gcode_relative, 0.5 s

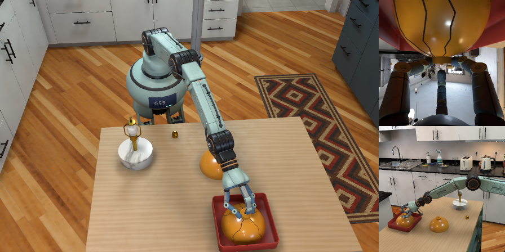R 869 135 96, 84 13 -53, 13 89 43, 27, tips 0 -27 146, 24 13 146, -9 5 140. Base. Camera 1434 -214 1115, -69 18 -70, 24 97 1

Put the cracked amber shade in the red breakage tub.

G91 G1 X-0.8 Y0.2 Z9.3 A-0.4 B-0.1 C0.4 S41.1
M100 (thumb) 0.0 -21.5 4.2
M100 (index) 19.0 17.2 6.0
M100 (middle) -11.3 6.9 2.4
